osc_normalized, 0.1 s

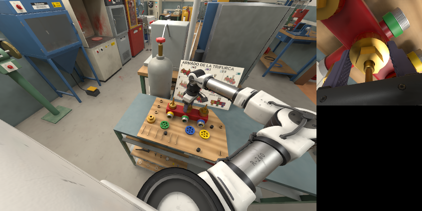R 749 41 92, 0 -1 -100, -95 33 0, 58. Base. Camera 244 32 598, 63 28 -72, 40 -92 0

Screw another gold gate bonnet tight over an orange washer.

[0.000, 0.000, 0.000, -0.001, 0.000, -0.011, -0.23, 0.000, 0.000, 0.000]
